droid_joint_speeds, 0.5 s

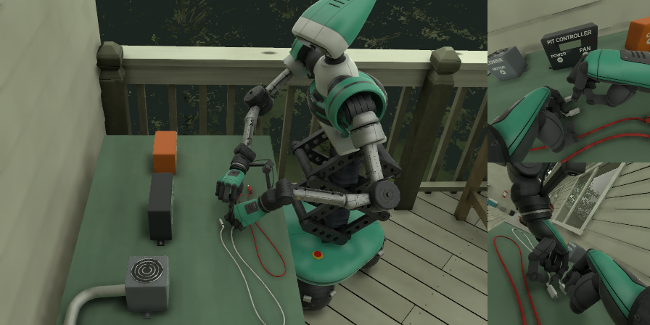R joints 65 -5 -78 71 7 -18 49, 522 320 769, 26 58 -78, 48 62 62, 0, tips 21 44 80, 17 47 124, 6 44 75, -10 40 66, -22 38 60. L joints -1 46 17 115 60 -60 20, 497 345 738, 7 -39 -92, -99 -12 -2, 10, tips 17 -29 106, 18 -65 108, 6 -43 74, -10 -40 66, -21 -39 60. Torso joints 149. Base. Camera 812 1542 1933, -20 -77 -61, -97 22 5

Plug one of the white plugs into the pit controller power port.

[0.00, 0.02, -0.04, 0.04, -0.11, -0.01, 0.13, 1.00, 0.000, 0.000, 0.000, 0.000, 0.000, 0.000, 0.000, 0.000, 0.000, 0.000, 0.000, 0.000, 0.000, 0.000, 0.000, 0.00, 0.00, 0.00, 0.00, 0.00, 0.00, 0.00, 0.89, 0.000, 0.000, 0.000, 0.000, 0.000, 0.000, 0.000, 0.000, 0.000, 0.000, 0.000, 0.000, 0.000, 0.000, 0.000, -0.001, 0.000, 0.000, 0.000]
